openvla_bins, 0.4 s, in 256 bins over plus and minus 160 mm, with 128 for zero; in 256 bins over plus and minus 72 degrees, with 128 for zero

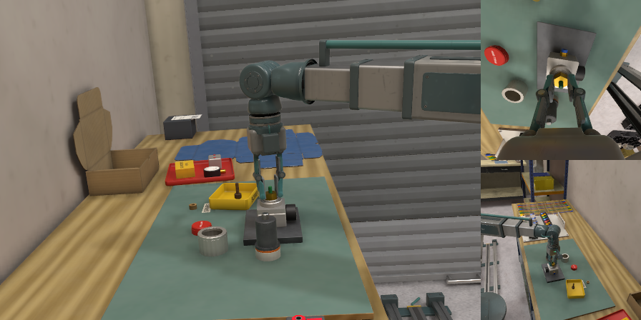R 61 62 1087, 8 96 26, 98 -12 13, 23. Camera 447, -8 -96 -26

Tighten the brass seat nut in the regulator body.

128 128 128 135 209 150 31
